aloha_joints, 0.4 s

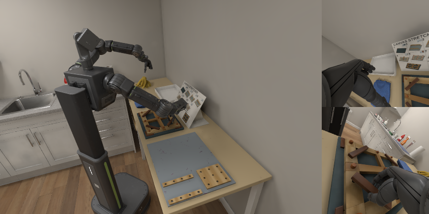R joints 27 49 -39 66 97 -75 -98, 449 -335 885, -1 1 -100, -3 100 1, 16, tips 13 25 104, 20 53 105, 5 54 105, -9 36 47, -18 35 43. L joints 123 1 -111 82 88 -69 83, 550 -91 1277, 0 0 -100, -100 0 0, 81, tips 13 10 103, 18 -89 104, 3 -90 105, -11 -90 102, -24 -88 86. Torso joints 885. Base. Camera -592 -925 1682, 73 48 -48, 50 -86 -8
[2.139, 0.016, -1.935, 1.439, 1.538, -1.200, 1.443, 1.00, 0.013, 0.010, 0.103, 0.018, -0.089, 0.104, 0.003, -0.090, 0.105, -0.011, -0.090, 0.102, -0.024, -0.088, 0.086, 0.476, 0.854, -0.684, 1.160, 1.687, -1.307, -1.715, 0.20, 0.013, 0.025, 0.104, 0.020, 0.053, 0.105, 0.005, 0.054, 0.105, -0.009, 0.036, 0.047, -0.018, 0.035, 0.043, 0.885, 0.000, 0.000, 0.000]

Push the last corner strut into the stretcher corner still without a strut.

[2.140, 0.016, -1.934, 1.438, 1.539, -1.201, 1.443, 1.00, 0.013, 0.010, 0.103, 0.018, -0.089, 0.104, 0.003, -0.090, 0.105, -0.011, -0.090, 0.102, -0.024, -0.088, 0.086, 0.510, 0.864, -0.765, 1.131, 1.737, -1.268, -1.740, 0.02, 0.014, 0.035, 0.101, 0.020, 0.048, 0.103, 0.005, 0.049, 0.103, -0.009, 0.035, 0.048, -0.018, 0.035, 0.043, 0.885, 0.000, 0.000, 0.000]
